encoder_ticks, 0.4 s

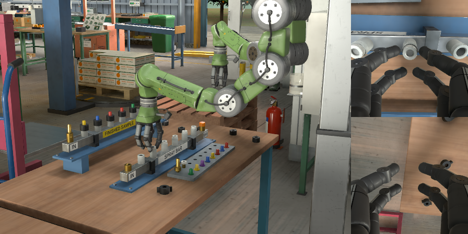R joints 40 -4 75 38 125 141 -5, 433 -496 204, 0 0 -100, 0 100 0, 28, tips 18 -22 147, 18 21 147, -18 21 147, -18 -21 147. L joints -4 0 36 72 129 136 32, 509 169 95, 0 0 -100, 17 99 0, 27, tips 18 21 147, 18 -21 146, -18 -11 145, -18 13 145. Torso joints 790. Base. Camera -148 1669 633, 34 -91 -26, -94 -35 0
2506,2003,2906,2481,3475,3651,1992,28,18,-22,147,18,21,147,-18,21,147,-18,-21,147,2007,2045,2453,2865,3512,3601,2418,27,18,21,147,18,-21,146,-18,-11,145,-18,13,145,790,0,0,2048

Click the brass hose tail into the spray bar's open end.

2506,2003,2906,2481,3475,3651,1992,28,18,-22,147,18,21,147,-18,21,147,-18,-21,147,2008,2044,2461,2864,3505,3611,2410,36,18,26,147,18,-26,146,-18,-26,146,-18,26,146,790,0,0,2048
